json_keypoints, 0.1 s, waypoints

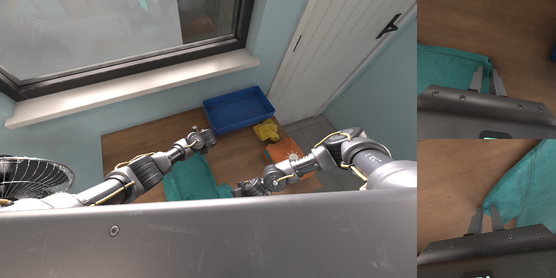R 267 -149 17, 15 22 -96, -29 94 17, 19. L 508 27 17, 23 21 -95, 29 -95 -14, 18. Base. Camera 115 -4 854, 48 -3 -88, -6 -100 0
{"right": {"points": [249.1, -175.0, 132.4, 272.9, -167.1, 13.4, 261.5, -130.5, 19.9]}, "left": {"points": [480.8, 1.9, 130.8, 513.5, 8.4, 13.9, 502.3, 44.8, 19.1]}, "base": [0.0, 0.0, 0.000]}

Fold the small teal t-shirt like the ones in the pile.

{"right": {"points": [248.2, -172.9, 131.1, 271.2, -161.6, 12.7, 261.7, -130.0, 18.6]}, "left": {"points": [481.2, 4.6, 128.2, 513.2, 13.5, 11.6, 503.4, 45.2, 16.2]}}
